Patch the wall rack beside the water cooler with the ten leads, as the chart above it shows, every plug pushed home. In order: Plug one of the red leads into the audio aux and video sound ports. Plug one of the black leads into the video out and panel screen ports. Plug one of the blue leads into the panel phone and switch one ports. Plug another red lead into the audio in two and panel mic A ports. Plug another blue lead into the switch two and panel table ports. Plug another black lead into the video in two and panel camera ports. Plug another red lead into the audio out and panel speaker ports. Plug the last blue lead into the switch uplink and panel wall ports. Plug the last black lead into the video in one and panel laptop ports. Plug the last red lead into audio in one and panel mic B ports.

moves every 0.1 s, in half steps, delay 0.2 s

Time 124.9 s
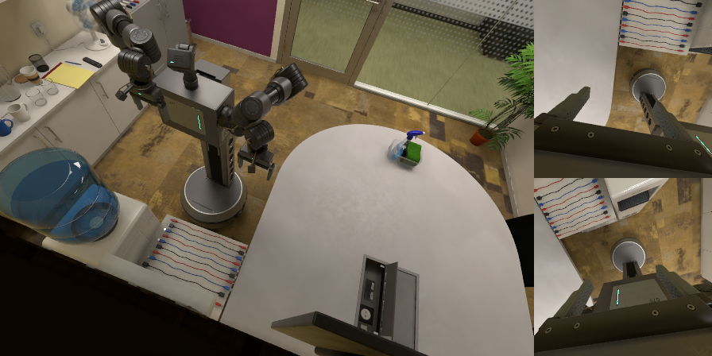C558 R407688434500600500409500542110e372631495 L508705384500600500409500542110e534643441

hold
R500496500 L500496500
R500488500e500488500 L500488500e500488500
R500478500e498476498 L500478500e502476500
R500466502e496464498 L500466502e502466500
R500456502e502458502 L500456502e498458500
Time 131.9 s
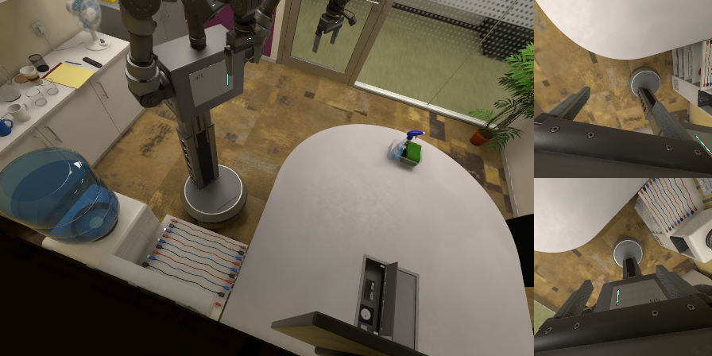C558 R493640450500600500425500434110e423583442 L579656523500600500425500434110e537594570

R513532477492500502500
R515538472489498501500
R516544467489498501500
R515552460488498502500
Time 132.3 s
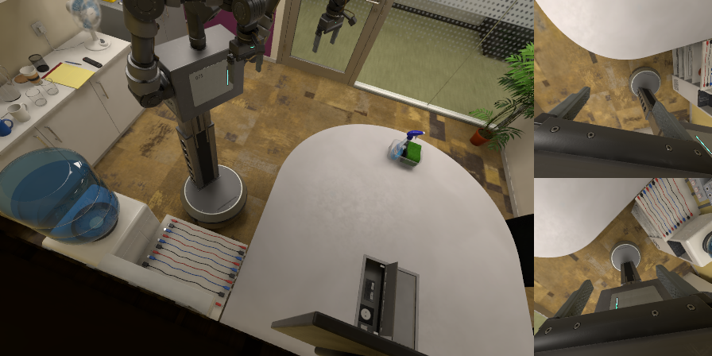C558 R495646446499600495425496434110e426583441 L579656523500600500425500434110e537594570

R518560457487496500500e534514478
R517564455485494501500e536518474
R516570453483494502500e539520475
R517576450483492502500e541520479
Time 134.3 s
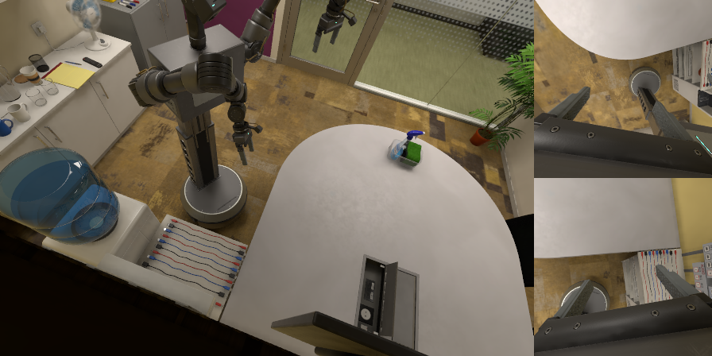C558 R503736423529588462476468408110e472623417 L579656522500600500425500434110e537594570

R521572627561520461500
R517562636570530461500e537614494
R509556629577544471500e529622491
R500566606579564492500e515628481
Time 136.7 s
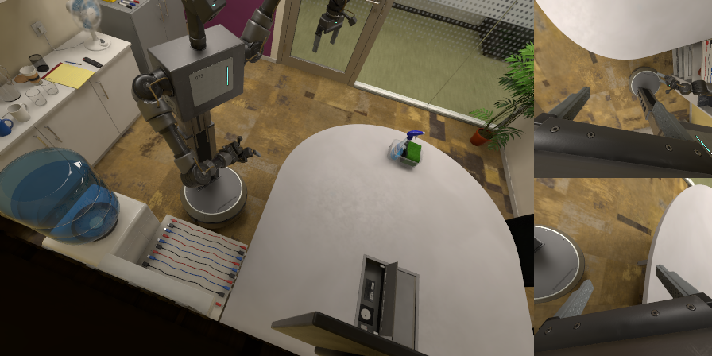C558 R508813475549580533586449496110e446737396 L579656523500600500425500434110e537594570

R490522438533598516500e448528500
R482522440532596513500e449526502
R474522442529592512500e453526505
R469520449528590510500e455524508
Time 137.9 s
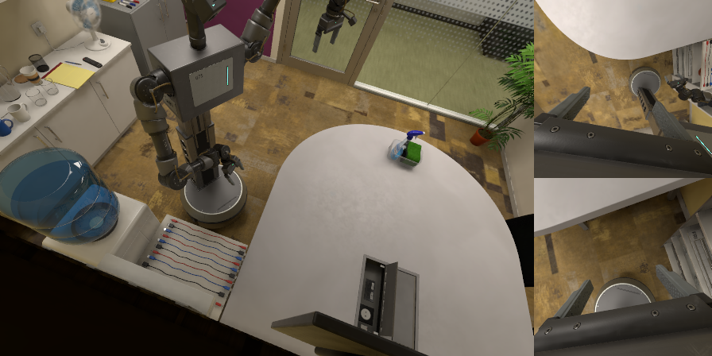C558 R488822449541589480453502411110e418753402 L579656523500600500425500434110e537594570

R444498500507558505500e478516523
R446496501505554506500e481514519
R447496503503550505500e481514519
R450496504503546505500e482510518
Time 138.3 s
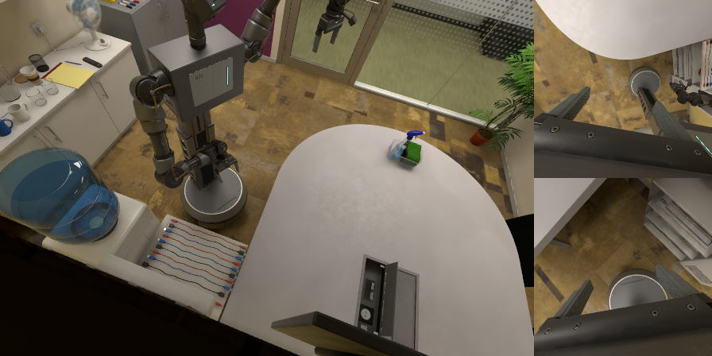C558 R476822449527592471419505441110e412757406 L579656523500600500425500434110e537594570

R454494504502540504500e483508516
R459494504500536504500e485508515
R463496503500532504500e487508514
R468496503499528503500e489506513
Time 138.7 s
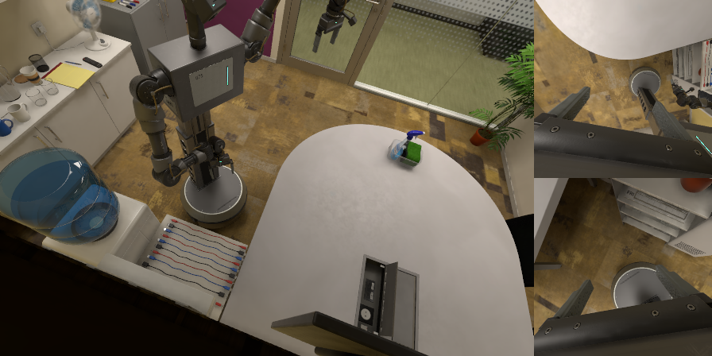C558 R466821449514593467405503470110e408759410 L579656523500600500425500434110e537594570

R472496503499524503500e489506510
R479496502499518503500
R485496501499512503500
R491498500498508501500
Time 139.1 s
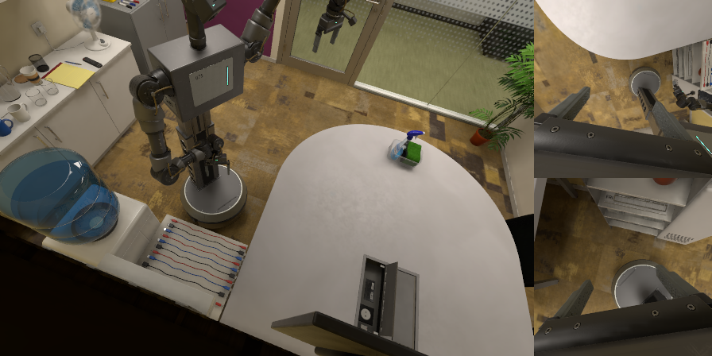C558 R460820450505593465401501489110e405761413 L579656523500600500425500434110e537594570

R496500500500504500500
hold
hold
hold
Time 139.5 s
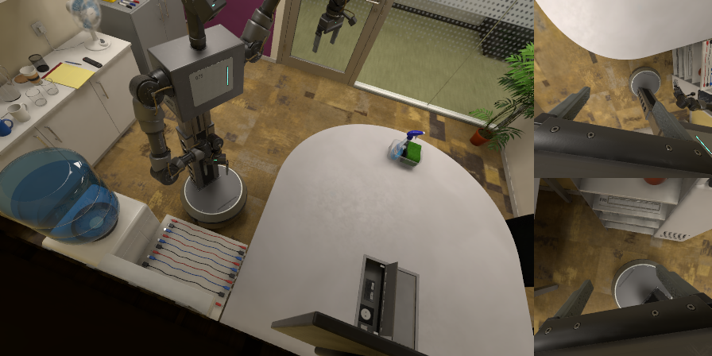C558 R458820450502593464400500494110e405761413 L579656523500600500425500434110e537594570

L500500500
L504506503498502501500
L510516506496506502500
L518528513495510503500e514516522
L525542518492514502500e519524531
L528556519488520504500e527534542
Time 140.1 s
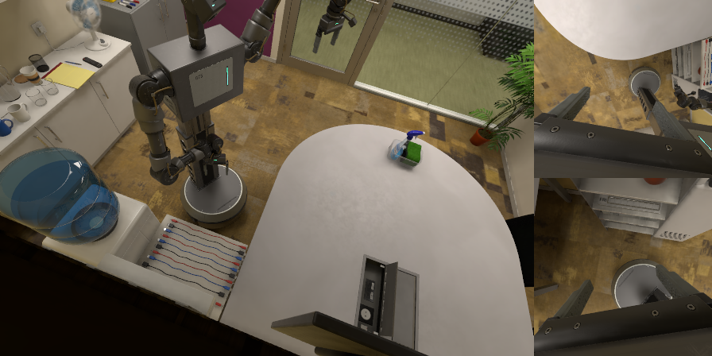C558 R458820450502593464400500494110e404761413 L580658523499600499423499436110e538595571

L530570518484524504500e533546550
L530586514482526505500e538556555
L528602506478530505500e543570556
L520612496473534505500e546580557
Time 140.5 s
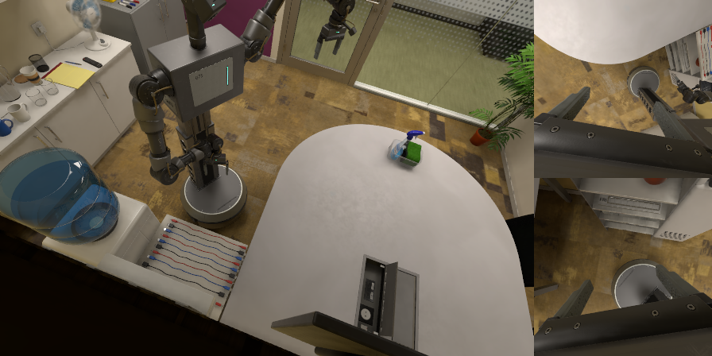C558 R458820450502593464400500494110e404761413 L586671527495599490415491449110e543602579

R500500500 L510622481466538504500e549594558
L497630463462540504500e550606557
L479632443456540503500e552618547
L465632426454534502500e550626539
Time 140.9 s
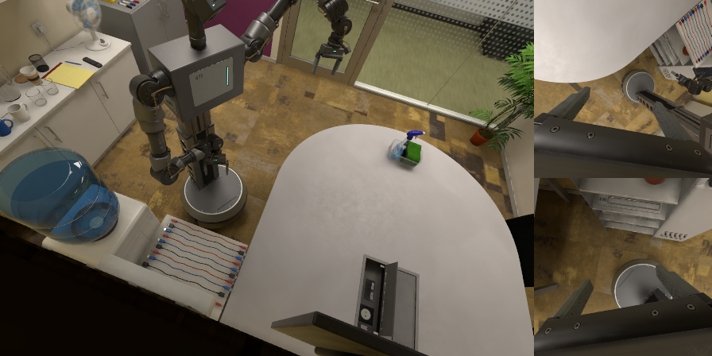C558 R458820450502593464400500494110e404761413 L590695525486595472405479475110e553618590

L473636419457514500500e550632526
L502648431472482499500
L528658454491454500500
L532662470501442502500
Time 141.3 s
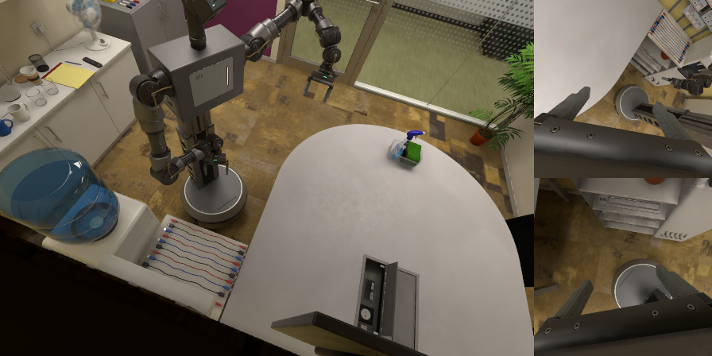C558 R458820450502593464400500494110e404761413 L585724510478583448403474499110e564644598

L523660479505438504500
L510656488508440503500
L493652495511440503500
L479642500511444503500e508604476
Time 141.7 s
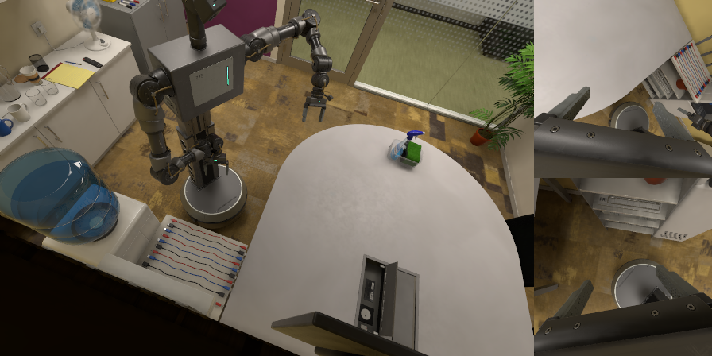C558 R458820450502593464400500494110e404761413 L590758504498582443412472461110e572669596

L469634505513446502500e504598473
L462618509514452501500e500590470
L453606514514456501500e494586471
L449592515513460500500e491578471
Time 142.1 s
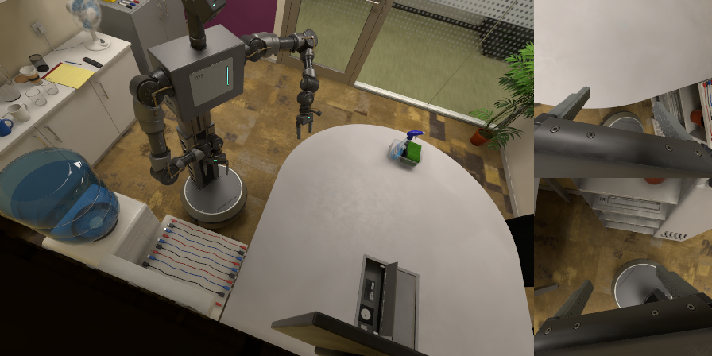C558 R458820450502593464400500494110e404761413 L585787503517587453434474429110e574691592

L450578517512466498500e490568472
L452564516512472498500e490558473
L456552514511476499500e491550478
L462538513508480498500e490542481
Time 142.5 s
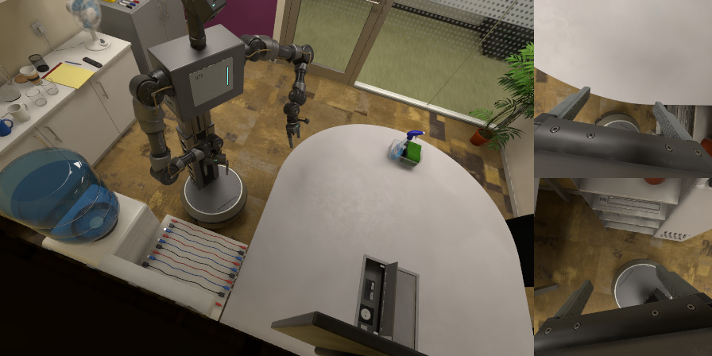C558 R458820450502593464400500494110e404761413 L575805506527590467455482412110e572708586

L470528511508486498500e492532484
L477518508506490499500e494522489
L486510503e496512493
hold
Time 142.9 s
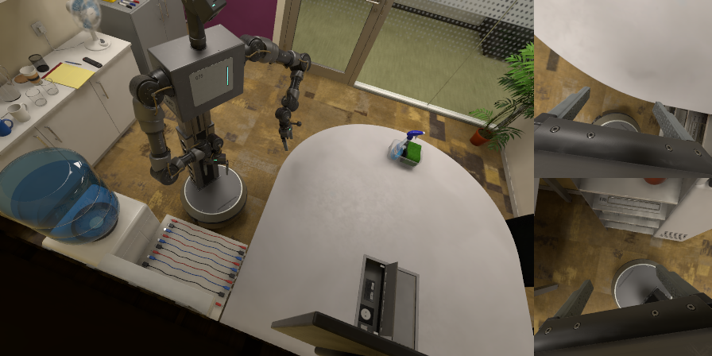C558 R458820450502593464400500494110e404761413 L568813509532592476467488406110e570717582

hold
L500500500
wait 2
B503500500
B513500500
B527500500
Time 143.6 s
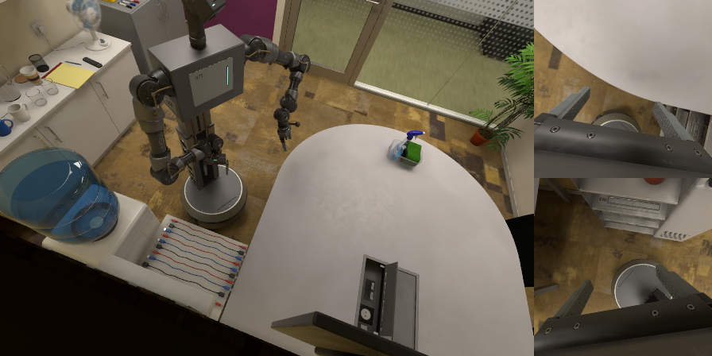C558 R458820450502593464400500494110e404761413 L566813509532592478468488406110e570718581

B540500500
B549500500
B557500500
B559500500
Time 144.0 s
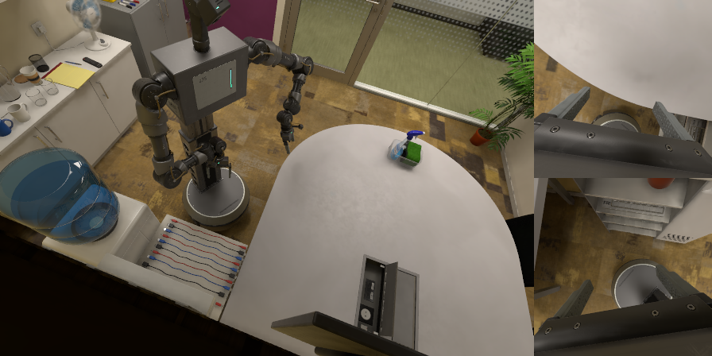C558 R464820443503593464400501494110e411761405 L573813502533592477468488406110e577718573

B560500500
B555500500
B548500500
B537500500
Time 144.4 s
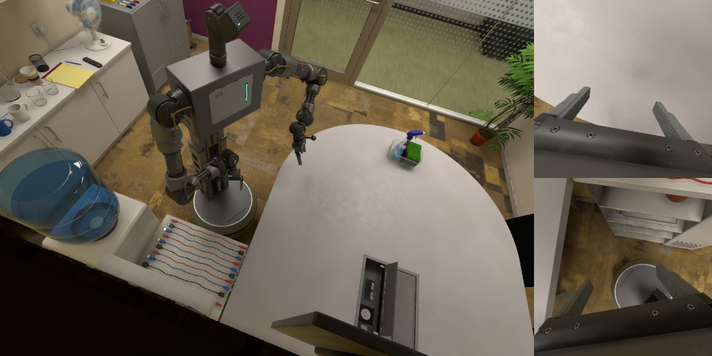C558 R482820423502593464400500494110e428761386 L590813482532592478468488406110e594718554

B525500500
B512500500
B503500496
B501500489
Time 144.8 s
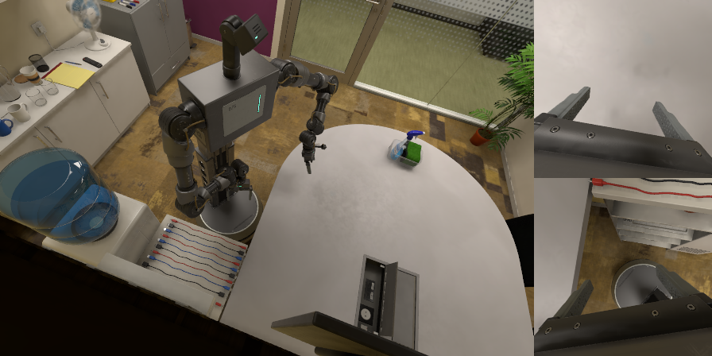C558 R494820410502594465400500494110e439761374 L602814469532592478468488406110e605718541

B502500479
B504500469
L503502494 B506500460
B507500453
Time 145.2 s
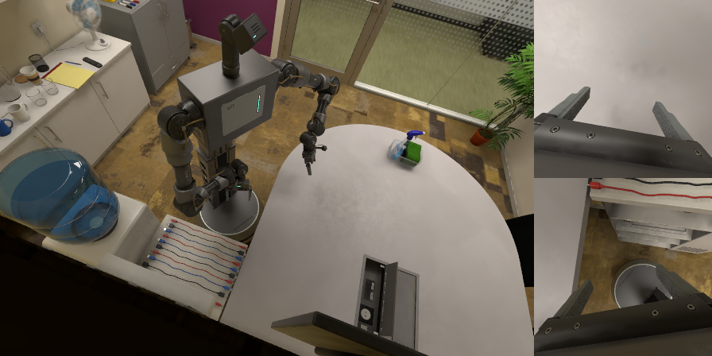C558 R492820410501593464400500497110e437761374 L602813465532592476465488407110e608718536

B508500445
L497498500 B509500439
B511499433
R499500498 B512499428
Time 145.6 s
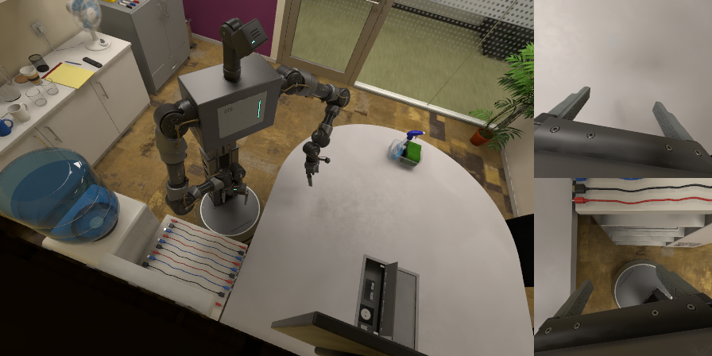C558 R486820405496593464401500511110e426761377 L603814444528592472453488413110e618718514

B512499425
B512499423
R499500502500502500500 B512499420
B512499419
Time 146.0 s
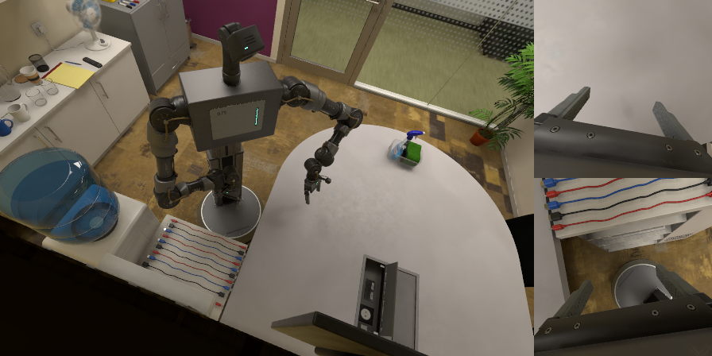C558 R475820399488593466405500532110e411761385 L597814412521592467435488425110e628718477

B512499421
B513499421
B512499424
B511499428
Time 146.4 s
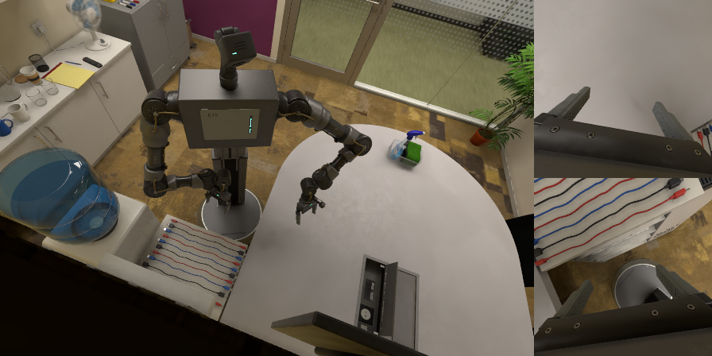C558 R461820397480593470417500555110e396761399 L583813379513592463419488443110e628718435

B511499432
B510499438
B508499445
B507499451
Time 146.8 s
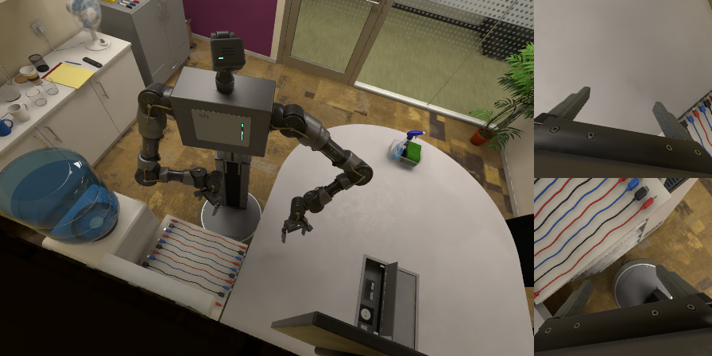C558 R448820397474593475431500572110e385761414 L563813352504592461408488463110e620718396

B507500459
B505500467
R500500500500498500500 B503500477
L502500502 B502500485
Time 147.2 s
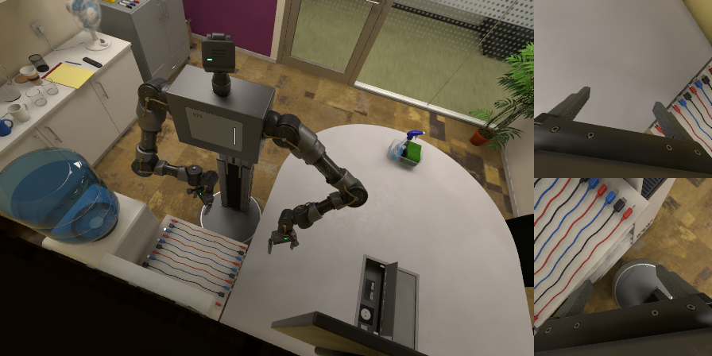C558 R440820399471593480443500582110e380761425 L547813337498592461403488477110e609718372

L504500504 B501500493
hold
hold
hold
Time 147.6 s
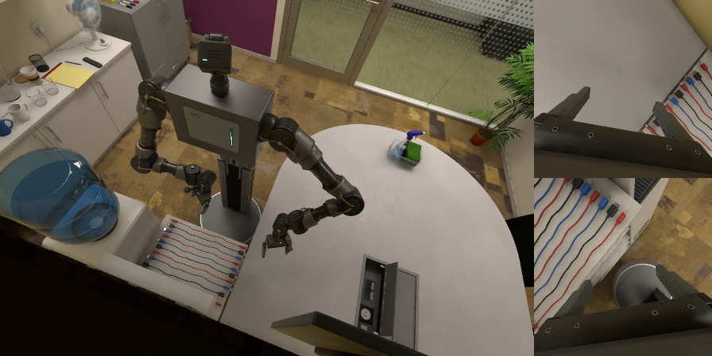C558 R437820400470593481446500584110e379761429 L541814333496592461402488482110e605718365

E498501
E481511
E455526
E430540
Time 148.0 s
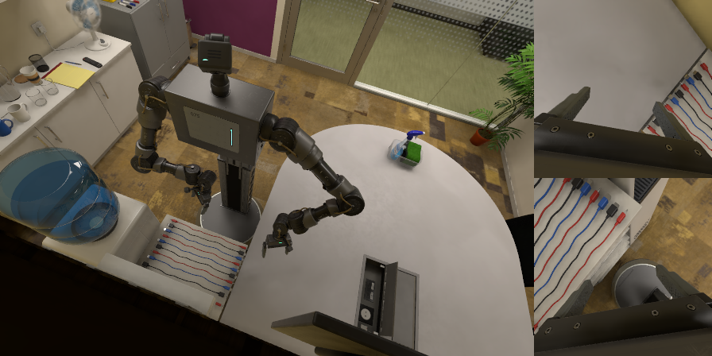C558 R437820400470593481446500584110e379761429 L541814333496592461402488482110e605718365

E423544
E440534
hold
hold
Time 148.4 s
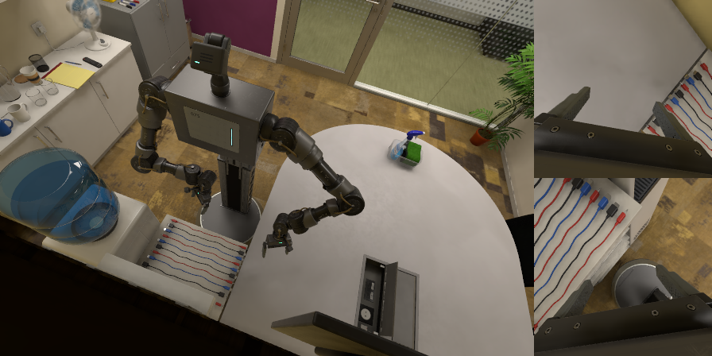C558 R437820400470593481446500584110e379761429 L541814333496592461402488482110e605718365

hold
hold
hold
hold
R497500499500502500460 L497500503500500500460
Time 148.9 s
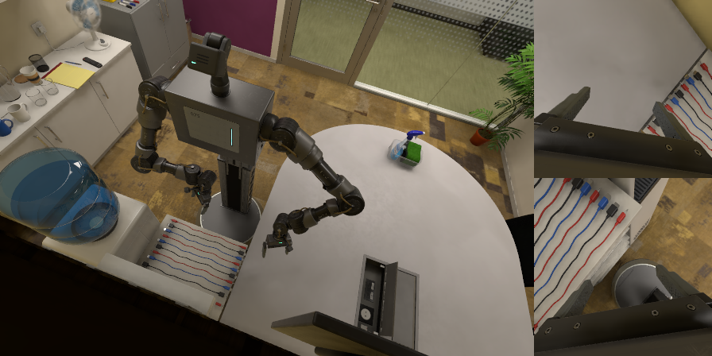C558 R437820400470593481446500584110e379761429 L541814333496592461402488482110e605718365

R487506492500508500460 L482504515499498498460
R473512484497516499460 L463510528499496498460
R460516478497524497460 L443516544501494496460
R449518471497532497460 L430520553501492496460
R446522468496536499460 L420522560501490496460
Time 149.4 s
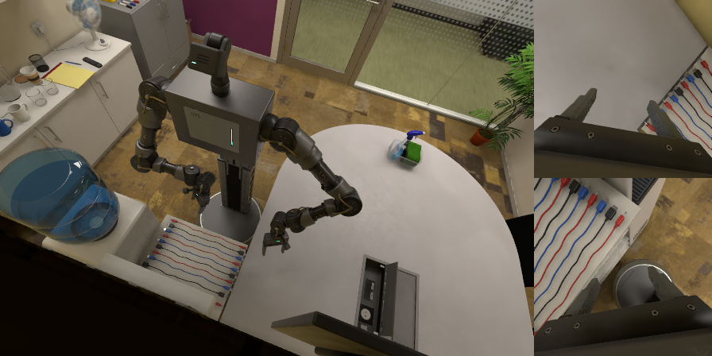C558 R435821398469593482451501587077e378761430 L538815336497592461402489481081e603722365

R446522468495538504473 L418522561500486494468
R451520471496538506500 L420524554497478492500
R456516473498538507500 L428526543495470493500
R462516477501536510500 L446524526496464495500
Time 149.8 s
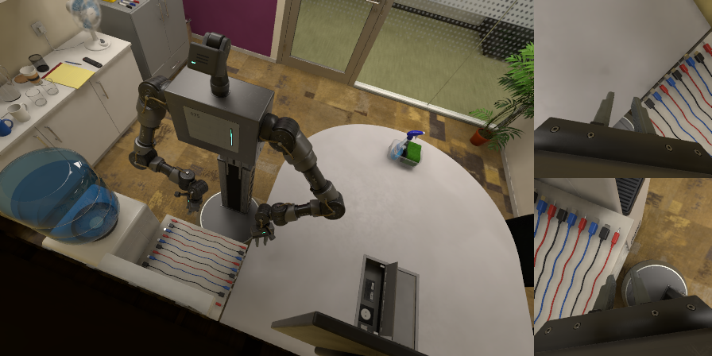C558 R424825392465593488475503597021e376761434 L522819348503592461404492474024e591737367

R465514480502536512500 L464520513498462494500
R471510483503536514500 L481516500496462495500
R471510483503536514500 L486514496496462495500
R475510483504532511500 L487512492496464495500
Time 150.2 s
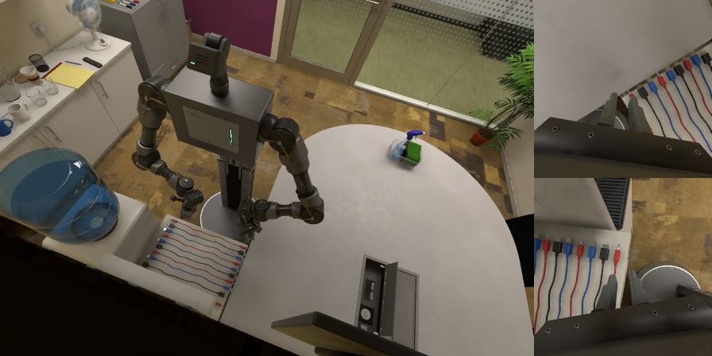C558 R415829387458591498501502600021e380762433 L510824354517591461413496451021e574750368

R476510485503528509500 L485514493497464492500
R481508488503522508500 L484514491497462492500
R487504492502516506500 L485514495497462492500
R494502496501508504500 L487512494498462494500
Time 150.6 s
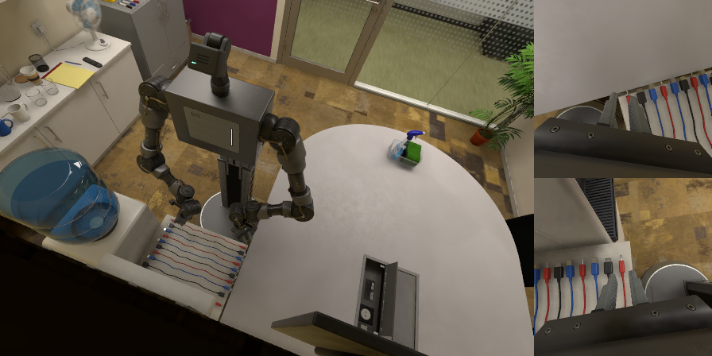C558 R410831383451587512525501597021e385763430 L507827353531589466429497430021e564757373

R497500499 L487512494498464494500
L487512494498466494500
L488510496498472494500
L490508497499478496500
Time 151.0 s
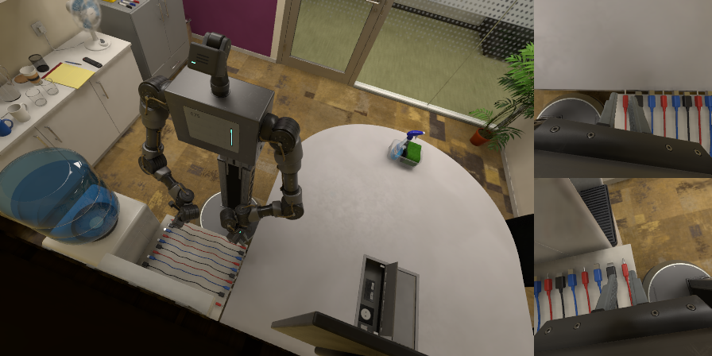C558 R408832382450585517532500595021e387763428 L504830352543587475451499413021e554761376

L493506498499484498500
hold
L500500500500498500500
hold
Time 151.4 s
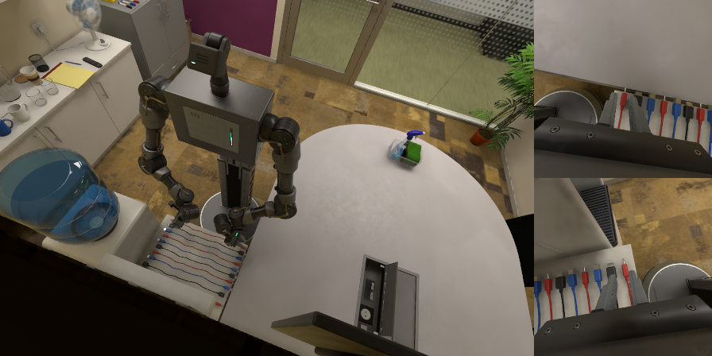C558 R408832382450585516532500595021e387763428 L502832351550585482466500406021e547763378

hold
R492512507503502508500 L501512497497500492500
R483526512505504513500 L502524495495502487500
R484532514505504513500 L502530493495502485500
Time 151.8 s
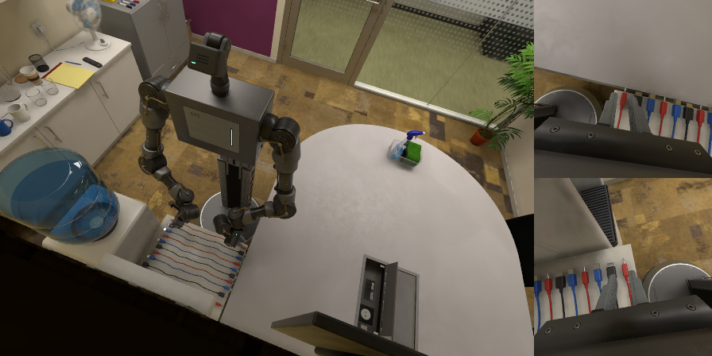C558 R408832382449585517532500595021e387763428 L502832351550585483467500405021e547763378

R487532511504504511500 L502532495496502489500
R492530507 L501530497
R499524503 L503526501499500498500
R501514502
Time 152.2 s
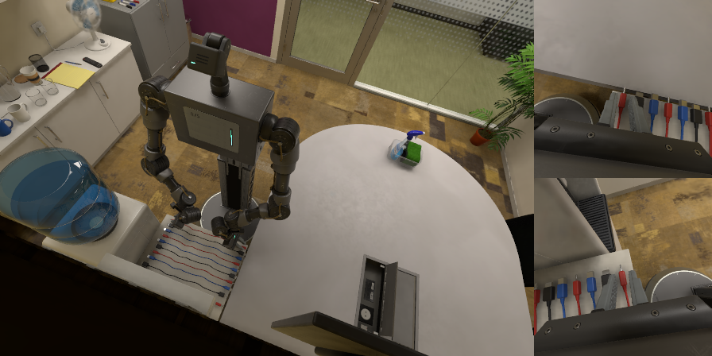C558 R404839385442579521535500594021e391764427 L503839350558579479466500406021e540764376

R501506502 L499506503
hold
L500500500
R500500500500500500479 L500498500500500500479
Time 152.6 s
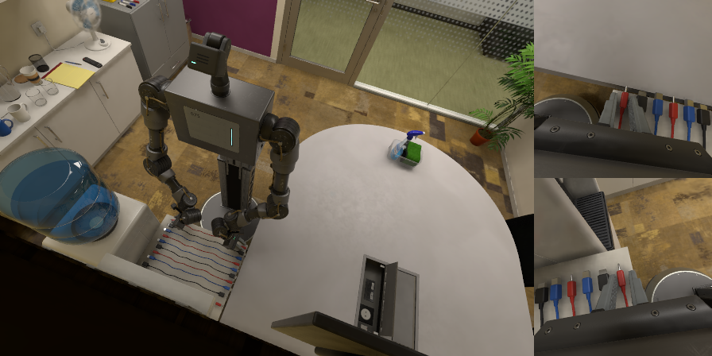C558 R405841385442579521535500594021e393764427 L503841350558579479466500406021e538764377

hold
L500500500
hold
hold
hold
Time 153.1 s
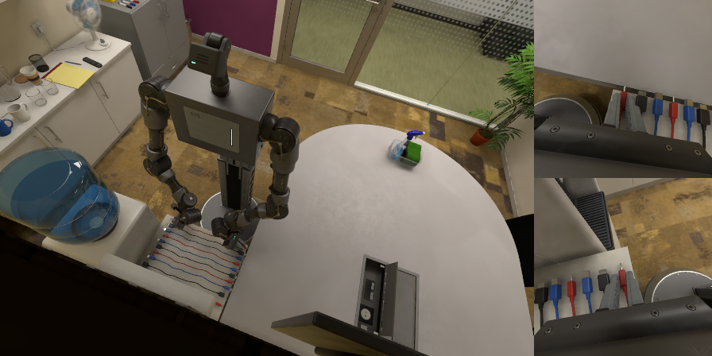C558 R405841385442579521535500594011e393764427 L503841350558579479466500406011e538764377

R500498500500498500500
R502490499499492496500 L497492499501506504500
R504480499496486495500 L497480499502512506500
R503472497495482493500 L497472503503518508500
R506468498495478491500 L495468504503520508500
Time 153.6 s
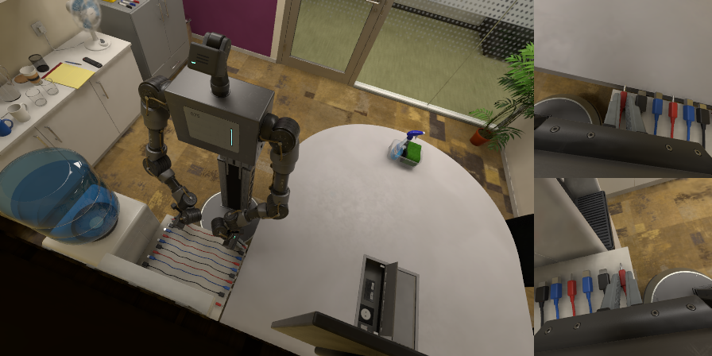C558 R405841385443579519532500595011e392764427 L502841350557579479465500406011e539764377

R505466496494476489500 L494468502503520508500
R505466496494474489500 L491468499503522508500
R506462487495472491500 L480470497502524506500
R508456480496468495500 L468472494502528506500
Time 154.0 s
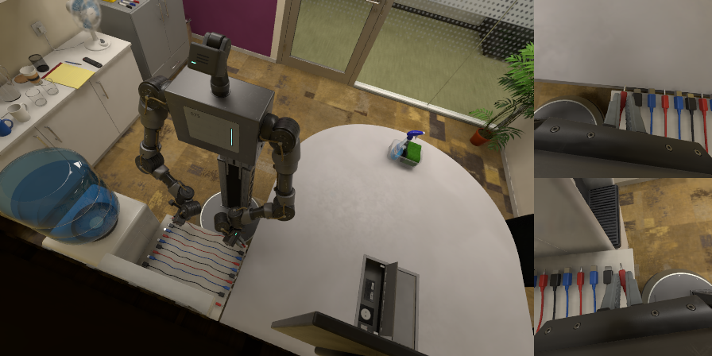C558 R406834385446584507518503598011e382762429 L501834350549583473452499412011e546762374

R508450474496464495500 L461474491502532506500
R507450472496464495500 L458474489502534506500
R507448472496464495500 L456474490503534503500
R509448471497464497500 L456474490503534503500
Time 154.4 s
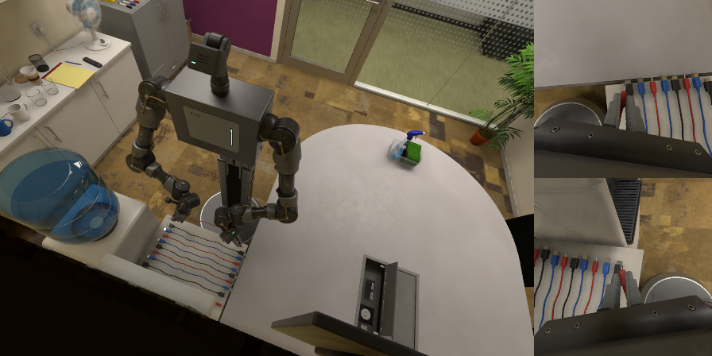C558 R407825381450586492495506600011e374759428 L496828349539585465436498423011e549760370

R509450471499462496500 L456474490504534505500
R508450469498462494500 L456474490504534505500
R508450469498464494500 L456476490503534503500
R508448469496464495500 L455474488503534503500
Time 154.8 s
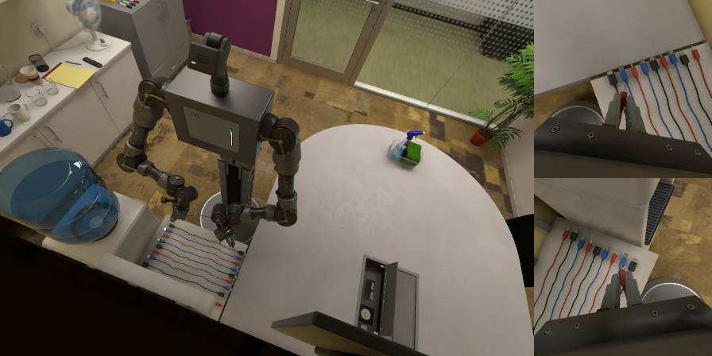C558 R409814375457587478468509594011e366754425 L486823347527587459419498442011e547759367

R506448468497464497500 L454472485503534503500
R508450468499462498500 L453472481501534504500
R504452464500464500500 L451472475500536500500
R500454460497466503500 L450470467497538499500
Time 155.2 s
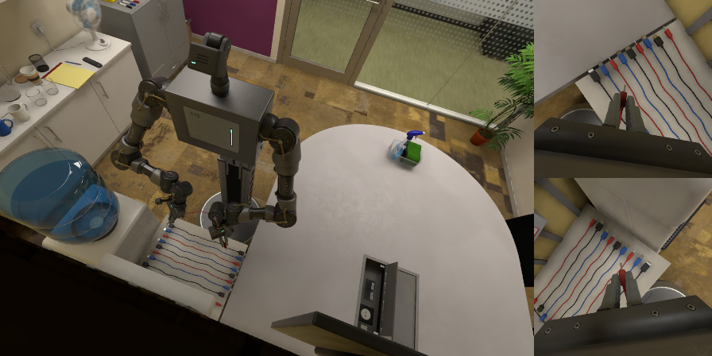C558 R411803369468588466445512583011e361752426 L477817344514589456407497463011e546758365

R497458456496468508500 L449468459495538498500
R495460455497470510500 L448466450493536498500
R493464451496470512500 L448466444490536497500
R493468451495472515500 L451468441489534498500
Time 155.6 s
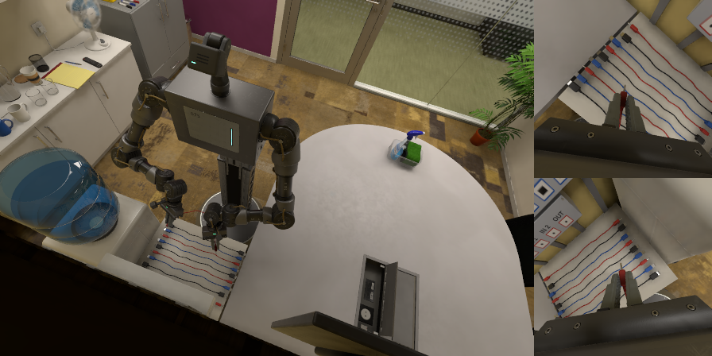C558 R411794361475587458426511566011e361752428 L467811338503588452401497489011e543757362

R491468450493474517500 L450468437487536498500
R490470453495476515500 L451470435487534498500
R486472450492478513500 L453480428489530500500
R486478450491484510500 L456496424490522501500e476468456
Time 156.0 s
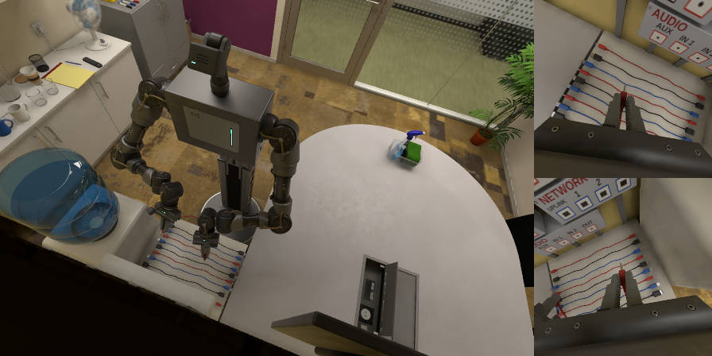C558 R410787351476583450413504549011e361751424 L456804326491584446401500515011e538754355

R485484452492490507500 L465510425492514503500e476466456
R485492459495494504500 L473518431495508504500
R489496468496496501500 L481520447
R492494477496498501500 L487514462499502503500
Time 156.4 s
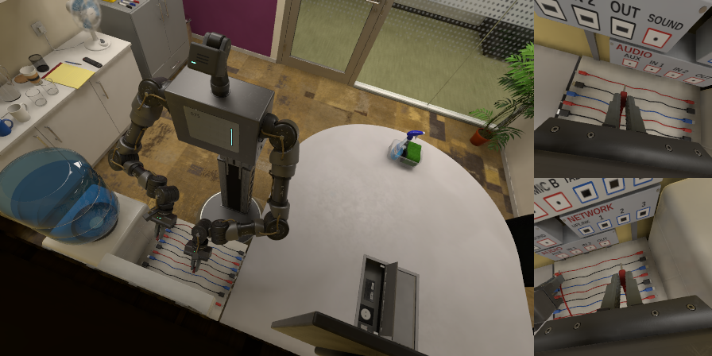C558 R407782340476579443408500538011e361750421 L447803310482580442405501532011e533747346

R496496489 L493508479
R499498496
hold
hold
